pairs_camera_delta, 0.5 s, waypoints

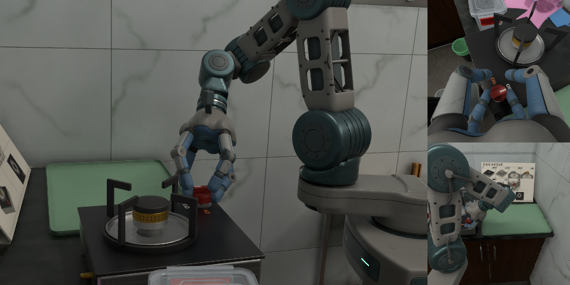R -22 82 1022, -11 87 -48, -68 29 68, 45, tips 0 -32 157, 31 0 157, 0 33 158, -33 0 158. Base. Camera 453, 5 -97 -26

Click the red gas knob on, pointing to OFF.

position x=+1 y=-3 z=+0 rotation rx=-0.1 ry=+0.0 rz=+0.0 grip=-15 thumb thumb_x=+0 thumb_y=+0 thumb_z=+0 index index_x=+0 index_y=+0 index_z=+0 middle middle_x=+0 middle_y=-16 middle_z=-5 ring ring_x=+15 ring_y=+0 ring_z=-5 | base forward=+0 left=+0 turn_left=+0.0
